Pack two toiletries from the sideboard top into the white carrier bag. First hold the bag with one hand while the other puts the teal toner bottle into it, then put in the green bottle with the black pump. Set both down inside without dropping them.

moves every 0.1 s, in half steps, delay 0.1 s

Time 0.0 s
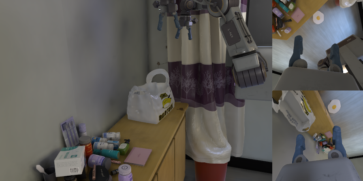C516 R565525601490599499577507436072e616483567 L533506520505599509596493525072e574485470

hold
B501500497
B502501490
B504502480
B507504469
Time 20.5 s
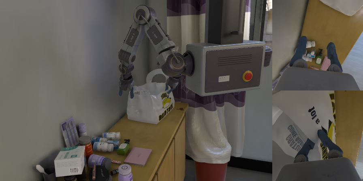C516 R545619638462590521579543457000e604544584 L477598556493592538594519471052e504492530

L483578371502498496500e400564467
L488580373502498496500
L488582373502498496500
L490584372502498496500
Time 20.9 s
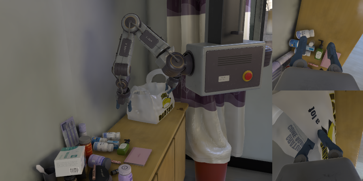C516 R545619638462590521579543457000e604544584 L474611536495592539595517472052e488502523

L490584374501498494500
L490584376501498494500
L489582389502500496500
L489578405502500498500
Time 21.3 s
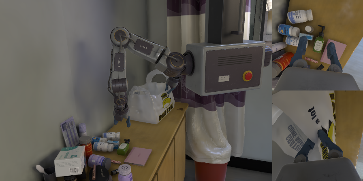C516 R545619638462590521579543457000e604544584 L472624517497591541595515473052e476517511

L491564429
L491550451
L493530473
hold
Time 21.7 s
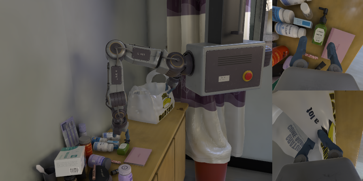C516 R545619638462590521579543457000e604544584 L471633507498591541595514473052e472528504

hold
L500502500
hold
hold
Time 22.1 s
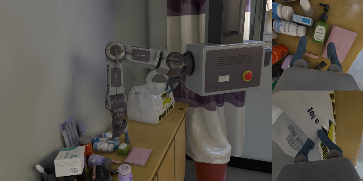C516 R545619638462590521579543457000e604544584 L471633507498591541595514473052e472528503

L500512500499500494500
L498526502497500488500
L498548502494500480500
L499564506494500476500
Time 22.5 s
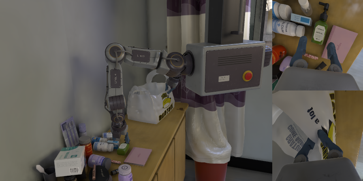C516 R545619638462590521579543457000e604544584 L471637507502592540596509473052e472530502

L501572512494500480500
L504568516
L504558520497500494500
L504546518
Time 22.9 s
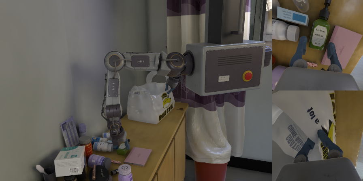C516 R545619638462590521579543457000e604544584 L471648509511592538596500473052e471538498

L503530512
hold
hold
L500502500500500500487
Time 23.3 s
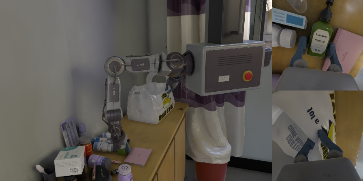C516 R545619638462590521579543457000e604544584 L471651510511592538596500473052e471541497

L500500500
hold
hold
hold
hold
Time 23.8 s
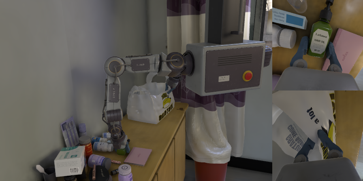C516 R545619638462590521579543457000e604544584 L471651510511592538596500473043e471541497

hold
hold
L500500500500500500490
hold
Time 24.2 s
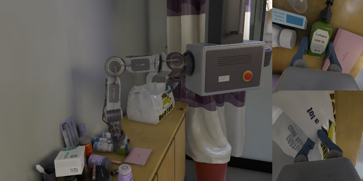C516 R545619638462590521579543457000e604544584 L471651510511592538596500473043e471541497

hold
hold
hold
hold
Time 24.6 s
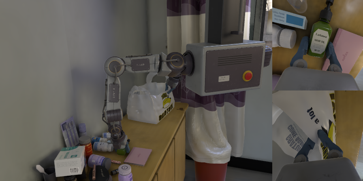C516 R545619638462590521579543457000e604544584 L471651510511592538596500473042e471541497

L500482496
L497464492500500500504
L495436488
L493414493500500502500
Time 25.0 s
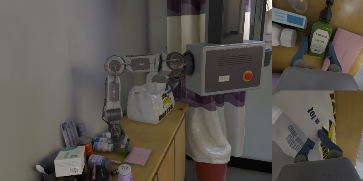C516 R545619638462590521579543457000e604544584 L471648510511592538596500473042e471538499

L498398516500502504500e515410547
L500392546501502506500
L504392578503502508500
L506392600503502508500
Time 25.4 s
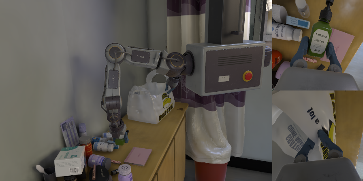C516 R545619638462590521579543457000e604544584 L471633512508592537596502472042e474523507

L509394610503502508500e558396579
L509394614501504510500e571402588
L511396613501504510500e583408584
L511398615503504510500
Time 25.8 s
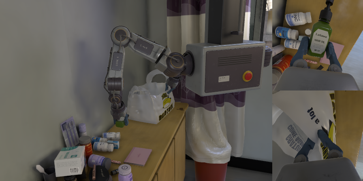C516 R545619638462590521579543457000e604544583 L472616529504593538595508471042e484506520

L511400615503504510500
L513400615503504510500
L517406617
L522410622503502508500
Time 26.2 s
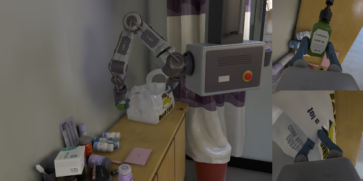C516 R545619638462590521579543457000e604544583 L473600547500592539594513470042e500494529

L528420626501502506500
L535426629503502506500
L543436632500502504500
L551444634502502504500
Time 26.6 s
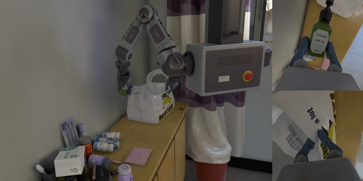C516 R545619638462590521579543457000e604544583 L477588567497592539594517469042e515489534

L557456635502502502500
L563464635502504500500
L567474636502504498500e545518546
L573484634500502496500e533522545
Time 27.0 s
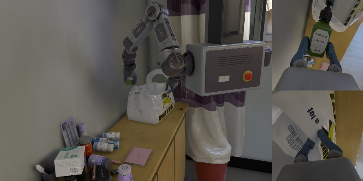C516 R545619638462590521579543457000e604544583 L486581588496592539593518467042e524489540

L577496633499502494500
L579508631501502494500
L578528625501502492500
L576550617501502490500
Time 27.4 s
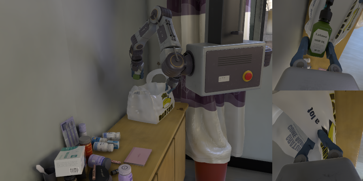C516 R545619638462590521579543457000e604544583 L498580609499592538593515466042e527495549

L568578602501502488500
L560602585501500488500
L548624562501500488500
L536638543499500488500
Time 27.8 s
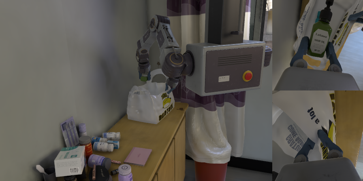C516 R545619638462590521579543457000e604544583 L509592625505593538593509465042e526507560

L529646525499500488500e481610556
L524650516499500490500
L525652508501500492500
L528652503501500492500
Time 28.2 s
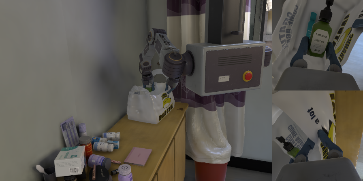C516 R545619638462590521579543457000e604544583 L515615630511592536594503465042e523525568

L532648497
L535640493
L529622491e492600505
L521604490e492588499
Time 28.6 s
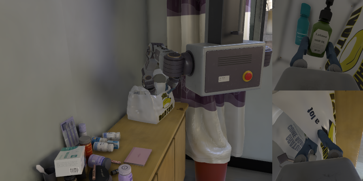C516 R545619638462590521579543457000e604544583 L520637630514592536594500465042e523543571

L507578493e494572497
L497558494
L494534497
L496518498
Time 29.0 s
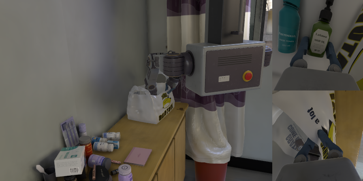C516 R545619638462590521579543457000e604544584 L523650630514592537594500465042e522553571

hold
hold
hold
R500500500500500500518 L498502498498500500511
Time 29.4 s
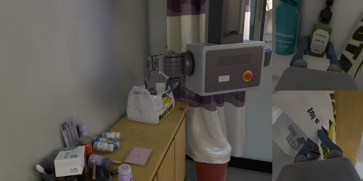C516 R545619638462590521579543457000e604544584 L523651629514592537594500465042e522553571

hold
hold
L500502500500500500500
L500500500
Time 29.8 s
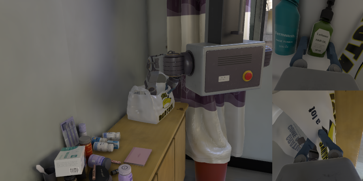C516 R545619638462590521579543457010e604544584 L522651629514592536594500465053e522553571

hold
hold
hold
R500496500500500500503 L500482498
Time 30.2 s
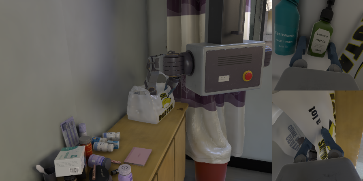C516 R545619638462590521579543457018e604544584 L522651629514592537594500465053e522553571

R500494500500500500509 L498462498
R500490500 L492430497
R498488500500500500517 L484404500
R500482500 L472380503
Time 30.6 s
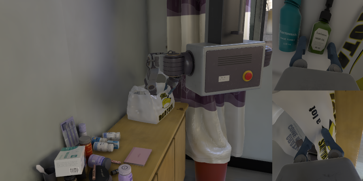C516 R545618638462590521579543457026e604543583 L522645629514592537594500465053e521544571

R500478500500500500515 L463366508500500502500
R504472500 L458356506500498504500e496384476
R508466497500500500513e513460505 L458352502501498506504
R521448490e525430506 L463350496503496508500
